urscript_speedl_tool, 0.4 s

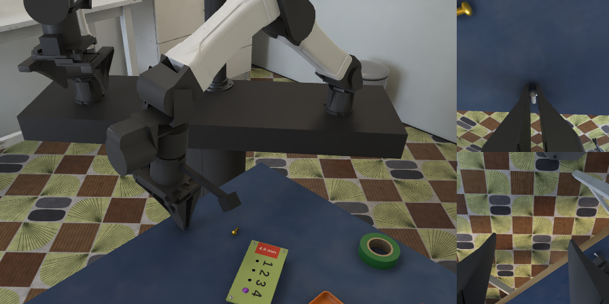R -262 328 703, 2 100 -3, 100 -2 -9, 75. L -75 512 527, -12 99 10, -60 1 -80, 8. Camera 525, 0 57 82, 100 0 0

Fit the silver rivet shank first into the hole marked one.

speedl(in_tool([0.000, 0.000, 0.000, 0.00, 0.00, 0.00]), a=5) # right
rq_move(0) # right
speedl(in_tool([0.000, -0.011, -0.001, 0.04, 0.01, 0.00]), a=5) # left
rq_move(139) # left
